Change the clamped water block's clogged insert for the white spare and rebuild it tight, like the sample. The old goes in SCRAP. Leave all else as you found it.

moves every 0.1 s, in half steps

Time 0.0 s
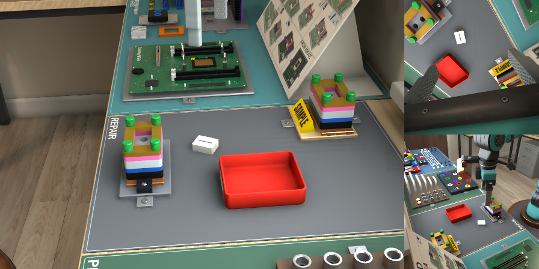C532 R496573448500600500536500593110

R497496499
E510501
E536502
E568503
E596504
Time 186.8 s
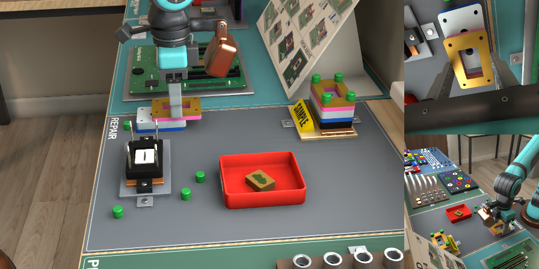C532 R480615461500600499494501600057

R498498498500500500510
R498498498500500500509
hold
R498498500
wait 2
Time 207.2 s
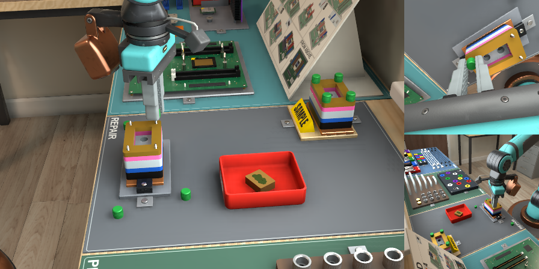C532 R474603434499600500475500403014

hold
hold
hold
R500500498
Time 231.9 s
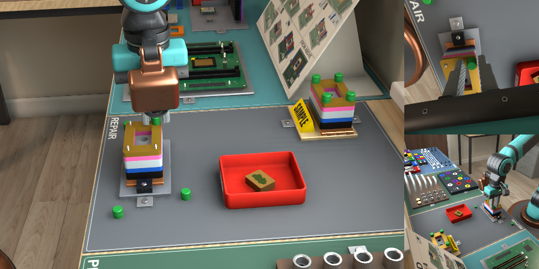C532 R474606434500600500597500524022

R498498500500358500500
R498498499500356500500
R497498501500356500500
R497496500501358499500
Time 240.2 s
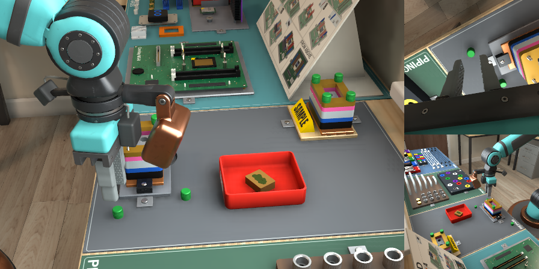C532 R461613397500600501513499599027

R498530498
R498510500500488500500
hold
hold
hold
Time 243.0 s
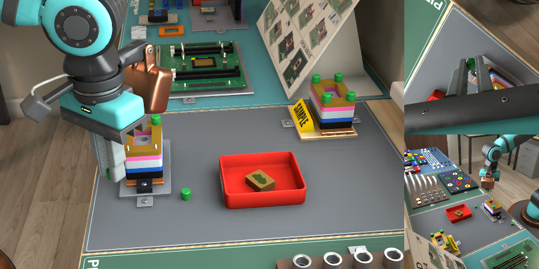C532 R461604398500600500414500551014

R508474544501354502500
R507486552500352500500
R508492555500352500500
R508498557500354500500
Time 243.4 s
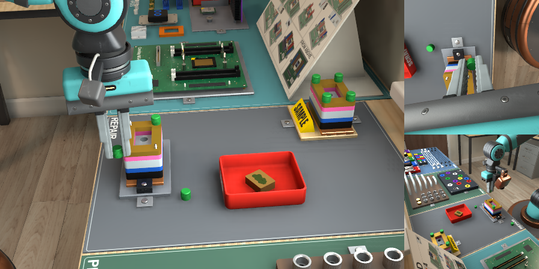C532 R463601406499600500405499469014

R509502556500358500500
R508506546500376500500
R505508534500398500500
R500506520500434500500
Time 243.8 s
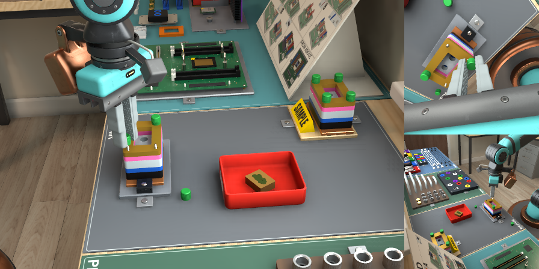C532 R464602414500600499451499413014

R499504510
hold
hold
hold
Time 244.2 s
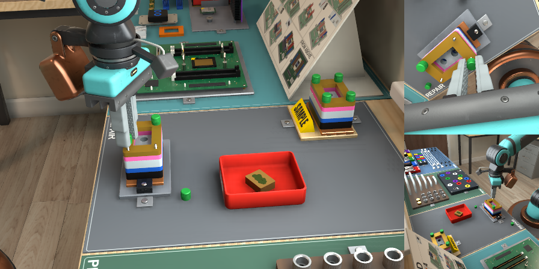C532 R464603415500600499464499407014

R497500499
R497504499
R497506499
R498508501
R500510500500498500500
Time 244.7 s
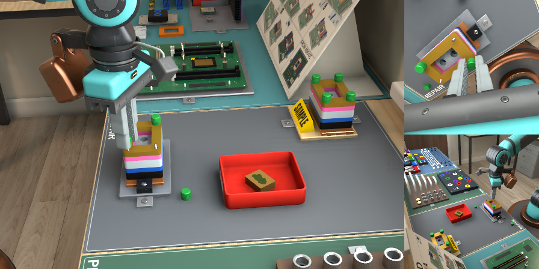C532 R464604415500600499464499407014

R500510500
hold
hold
hold
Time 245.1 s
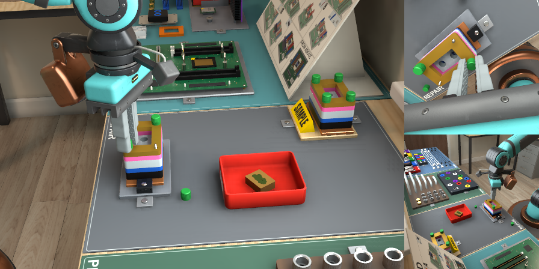C532 R464605415499600499465499406014

R497500499500546500500
R497500499500592500500
R497500499500628500500
R497500499500640500500
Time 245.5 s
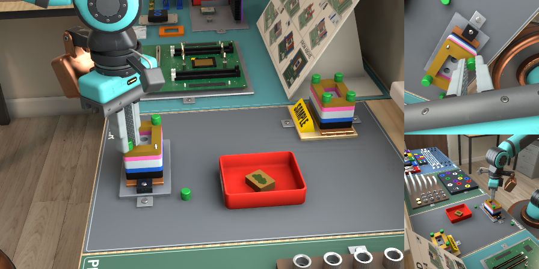C532 R464605415499600499432499427014

R499500499500642500500
R498500499500644500500
R500500500501644498500
R500500500500644498500
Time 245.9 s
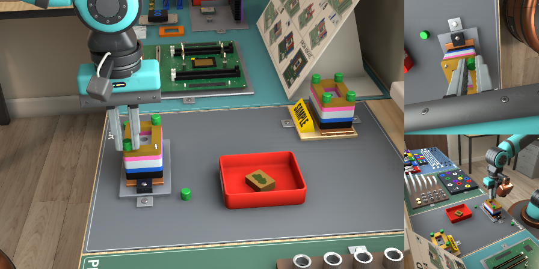C532 R464605415499600500400499500014

R500500500500644498500
R500500500500644498500
R500500500499644498500
R500500500500644500500
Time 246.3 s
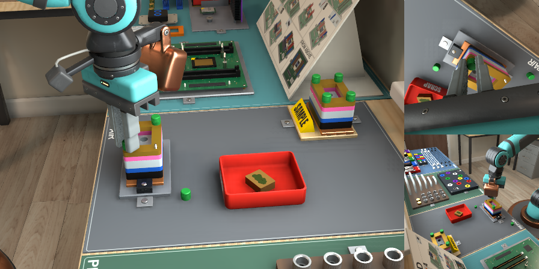C532 R464605415499600501432499573014

R500500500500644500500
R500500500500644500500
R500500500498644499500
R502500498498644500500
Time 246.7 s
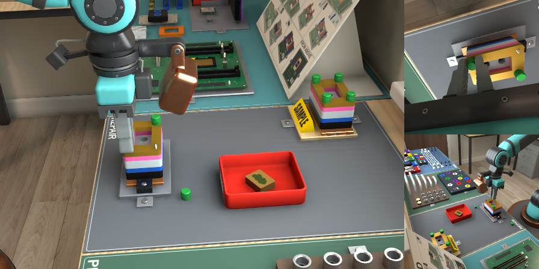C532 R464605415500600501507499600014

R502500498498644500500
R501500498500644500500
R502500499499644498500
R502500499499644498500
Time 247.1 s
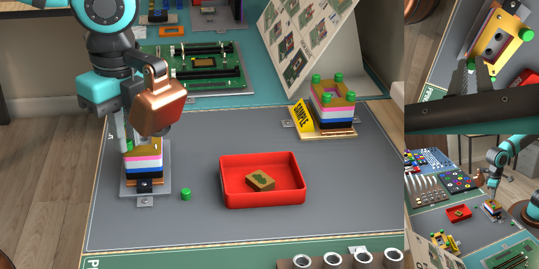C532 R464605415500600501578499563014

R501500498498644499500
R501500498498644499500
R501500498498644499500
R500500498500644500500
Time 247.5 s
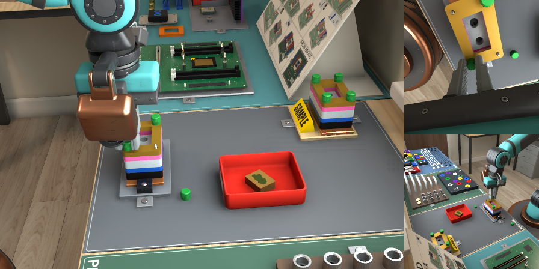C532 R464605415501600500599499486014

R500500498500644500500
R499500498500638500500
R499500498500600500500
hold
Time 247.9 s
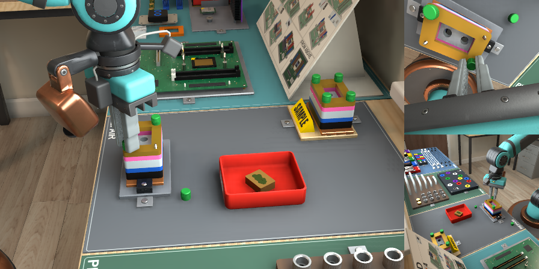C532 R464605415500600500562500422014

hold
hold
hold
hold
R498498499
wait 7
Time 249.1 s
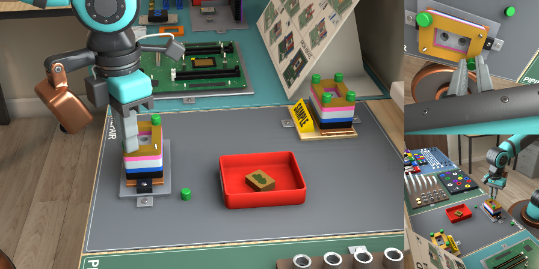C532 R464605415500600500555500417014

R498500499500456500510
R498500499500410500509
R498500499500374500500
R499498499499362499500
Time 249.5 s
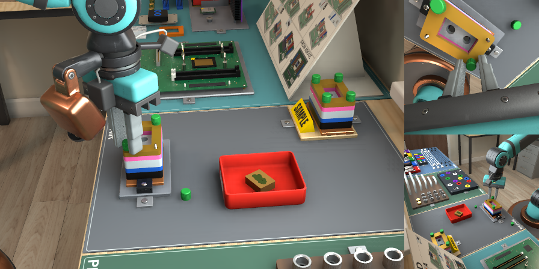C532 R464606415500600500583500444023

R499498498499358498500
R498498501500358500500
R498498500500358500500
R498498500500358500500
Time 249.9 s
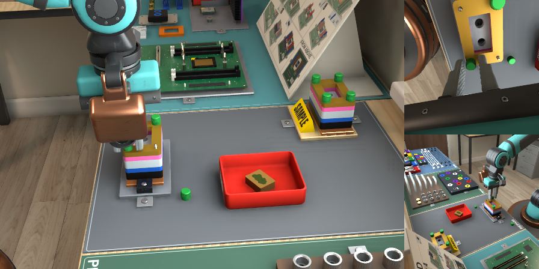C532 R465606415500600500598500522023

R498496500500358498500
R498496499501356498500
R497496500500356500500
R497498500500358500500
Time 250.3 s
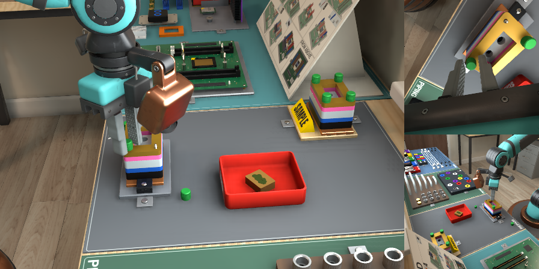C532 R464605415500600500550500586023

R497498499500358500500
R497498499502358499500
R498498500502358500500
R498498500500358500500
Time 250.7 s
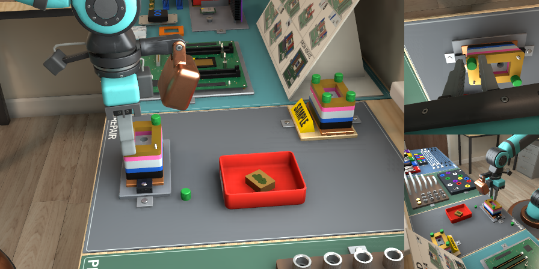C532 R464606415500600501471499596023

R498498499500358500500
R498496499500358500500
R498496499500356500500
R499496498500356500500
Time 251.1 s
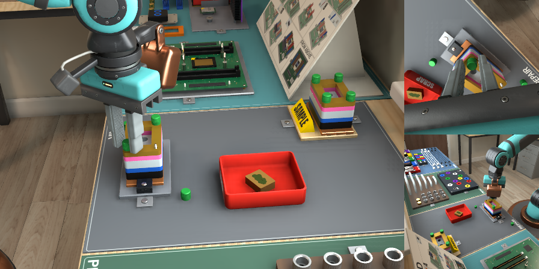C532 R464605415499600500410499544023

R497498499500358500500
R498498500500358500500
R498498500500358500500
R498498500500358500500
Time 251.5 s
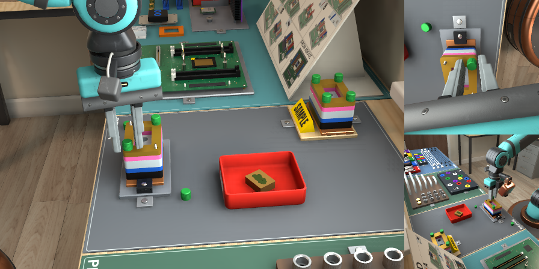C532 R464605415500600500407500464023

R498498499500358500500
R498498499500364500500
R499496499500402500500
hold
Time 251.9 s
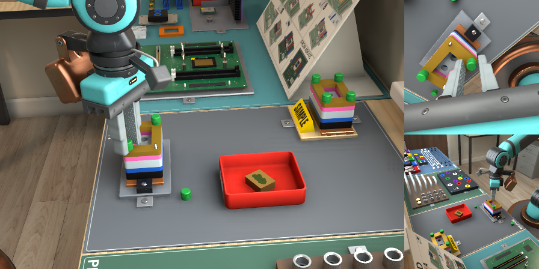C532 R464605415500600500457500410023

hold
R498498501
hold
hold
hold
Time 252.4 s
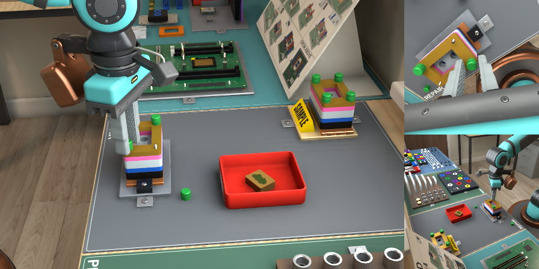C532 R464605415500600500464500407023

R497498499500544500478
R497498499500590500500
R497498499500626500500
R497498499500638500500
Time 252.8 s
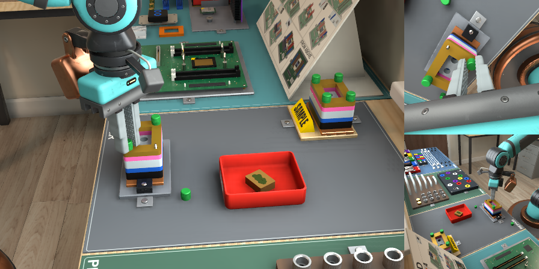C532 R464605415500600500431500427014

R497498500500642500500
R498498499500642500500
R500498500500644500500
R500498500500642500500
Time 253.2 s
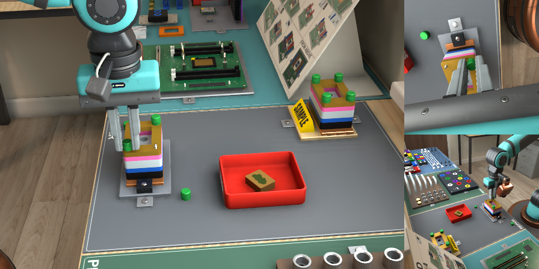C532 R464605415499600500400499490014

R500498500500642500500
R500498500500642500500
R500498500499644498500
R500498500499644498500
